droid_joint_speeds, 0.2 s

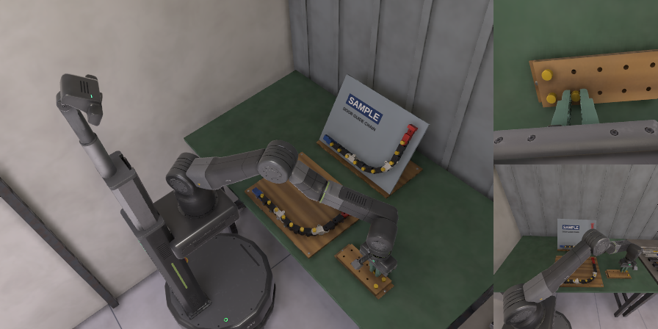R joints 60 69 37 0 75 120, 357 -658 34, 0 0 -100, 1 100 0, 13. Torso joints 481. Base. Camera -204 -1047 1393, 29 59 -76, 80 -59 -15

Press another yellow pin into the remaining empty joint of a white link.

[-0.01, -0.06, -0.02, 0.00, 0.08, 0.01, 0.94, 0.000, 0.000, 0.000, 0.00]
